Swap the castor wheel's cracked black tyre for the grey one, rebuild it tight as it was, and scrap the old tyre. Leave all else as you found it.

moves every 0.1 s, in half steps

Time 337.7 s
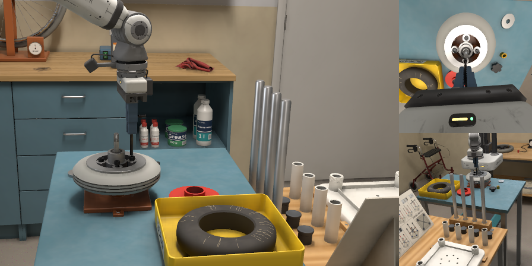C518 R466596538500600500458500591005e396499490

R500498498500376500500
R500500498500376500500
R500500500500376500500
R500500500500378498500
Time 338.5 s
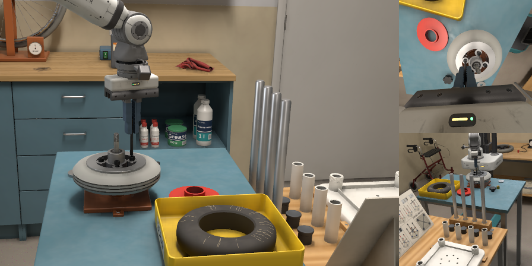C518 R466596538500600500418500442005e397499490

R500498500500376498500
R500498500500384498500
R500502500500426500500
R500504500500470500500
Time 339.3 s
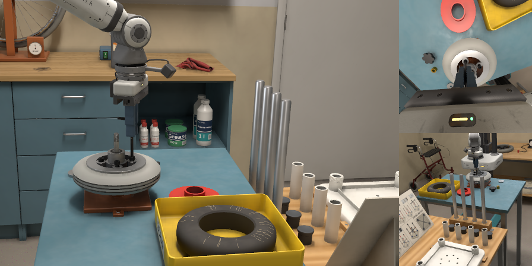C518 R466598538500600500482500402005e397499490

R500500500500500502500
hold
hold
R498500500500548500500
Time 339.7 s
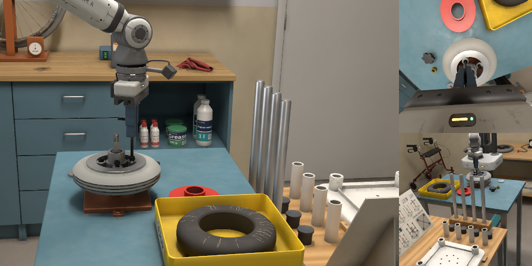C518 R466598538500600500482500402005e397499490

R498500500500598500500
R498500500500622500500
R498500500500622502500
R498500500500624502500
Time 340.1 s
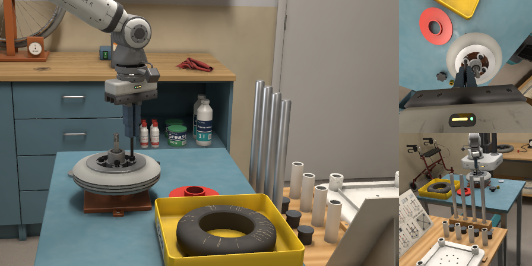C518 R466598538500600500419500441005e397499490

R498500500500624502500
R498500500500624502500
R498498500500624502500
R498498500500624502500
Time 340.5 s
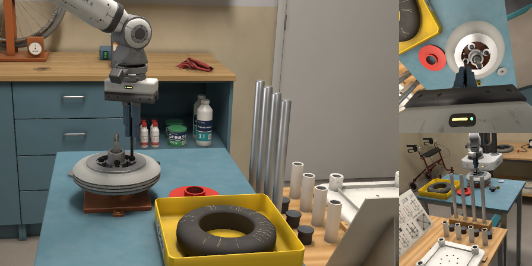C518 R466598538500600500403500525005e397499490

R498498500500624500500
R498498498500624500500
R498498498502622502500
R498500500502622502500
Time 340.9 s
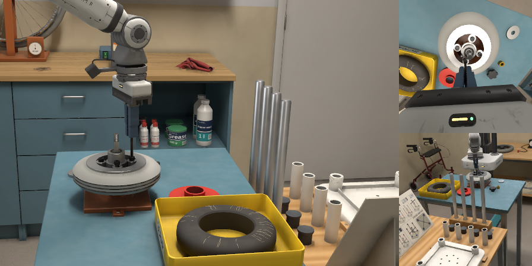C518 R466598538500600500457500590005e397499490

R498500500500624502500
R498500500500624502500
R498500500500624502500
R498500500500624502500
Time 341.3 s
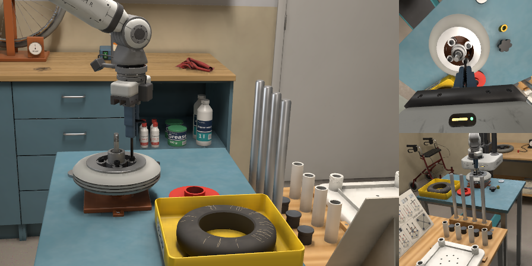C518 R466598538500600500543500591005e397499490

R498500500500624502500
R498500500500624502500
R498500500502624502500
R498500500500624500500
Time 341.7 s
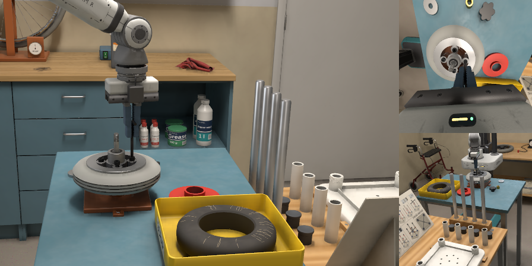C518 R466598538500600500597500525005e397499490

R498500500500624500500
R498500500500622502500
R500498500502614502500
R498492500500576500500
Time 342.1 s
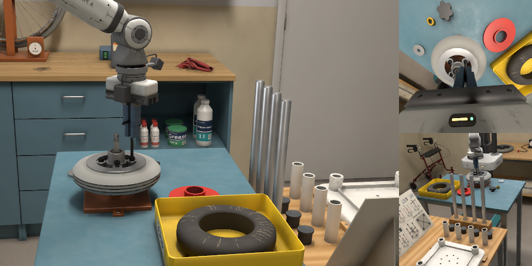C518 R466598538500600500582500443005e397499490

R498486500500522500500
R498486500500456500500
R500494500500406500500
R502500500500382500500
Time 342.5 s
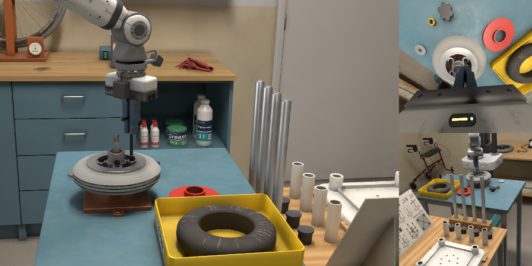C518 R466596538500600500592500460005e396499490

R500500500500378500500
R500498500500378500500
R500498500500376500500
R500500500500376500500
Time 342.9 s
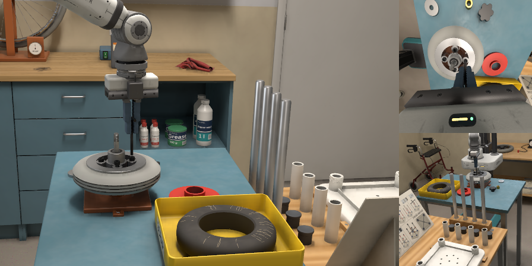C518 R466596538500600500589500545005e396499490

R500500498500376500500
R498500498500378500500
R498500500500378500500
R500500500500376500500
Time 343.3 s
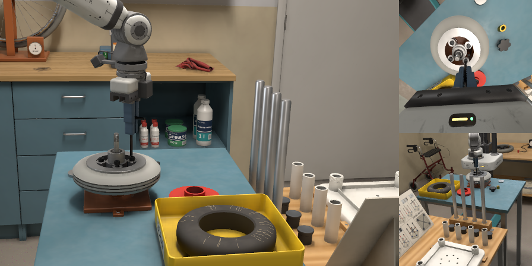C518 R466596538500600500523500597005e396499490

R500500500500376500500
R500500500500376500500
R500498500500376498500
R500498500500376498500
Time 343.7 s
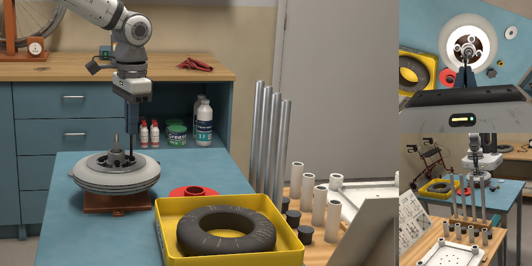C518 R466596538500600500440500580005e396499490

R500498500500376500500
R500500500500376500500
R500500500500378500500
R500500498500378498500
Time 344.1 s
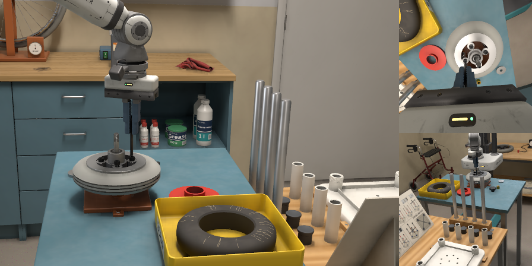C518 R466596538499600500400499504005e397499490

R500500498500376498500
R500500500500376500500
R500498500500376500500
R500500500500376500500
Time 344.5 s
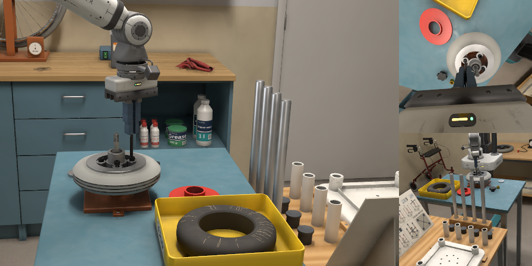C518 R466596538499600500433500426005e397499490

R500500500500384498500
R500502500500426498500
R500504500500470500500
R498506500
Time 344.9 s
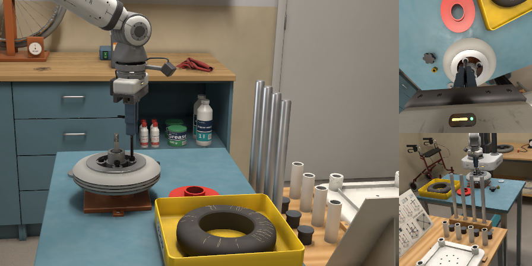C518 R466597538500600500482500402005e397499490

R500508500
R500506500
hold
hold
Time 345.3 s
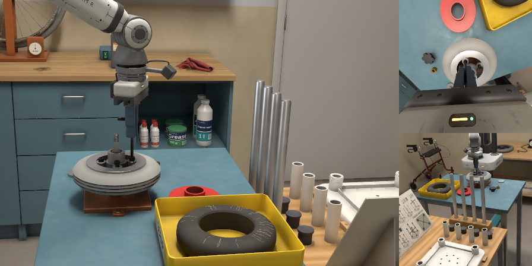C518 R466598538500600500482500402005e397499490

hold
R498500500500548500500
R498500500500596500500
R498500500500620500500
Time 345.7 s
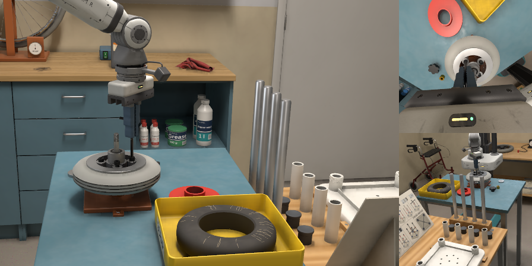C518 R466598538500600500443500418005e397499490

R498500500500622502500
R498500500500624502500
R498500500500624502500
R498500500500622502500
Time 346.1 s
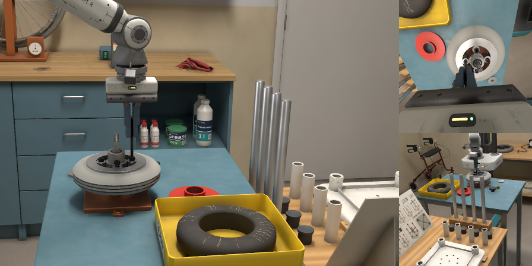C518 R466598538500600500400500492005e397499490

R498500500500622502500
R498500500500622502500
R498500500500624502500
R498500498500624500500
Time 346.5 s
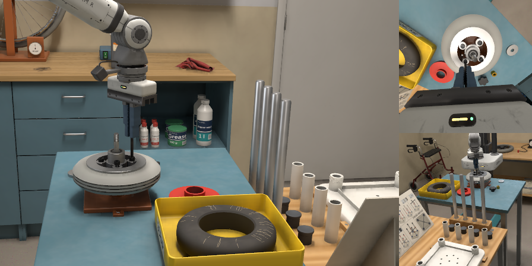C518 R466598538500600500430500571005e397500490

R498500500500624500500
R498500500500622502500
R498500500502616502500
R498500500502586502500
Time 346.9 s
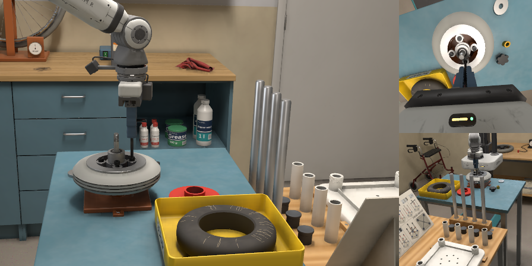C518 R466598538500600500505500600005e397499490

R498500500500552502500
R498500500500534502500
R498500500500530502500
R498500500500530500500
